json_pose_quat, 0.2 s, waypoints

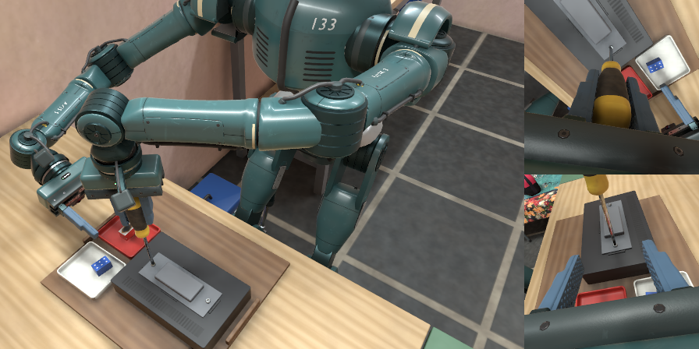R 530 -145 135, 0 93 -37, 100 0 -1, 66. L 529 -47 210, 1 0 -100, 63 -78 0, 29. Base. Camera 781 375 773, -58 -39 -72, -56 83 0
{"right": {"position": [0.530, -0.145, 0.135], "rotation": [0.399, -0.587, -0.584, -0.394], "gripper": 0.066}, "left": {"position": [0.529, -0.047, 0.210], "rotation": [0.001, 0.943, 0.331, 0.004], "gripper": 0.029}, "base": [0.000, 0.000, 0.000]}

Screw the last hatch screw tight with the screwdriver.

{"left": {"position": [0.530, -0.050, 0.208], "rotation": [0.003, 0.995, -0.099, 0.003], "gripper": 0.000}, "base": [0.001, -0.001, 0.001]}
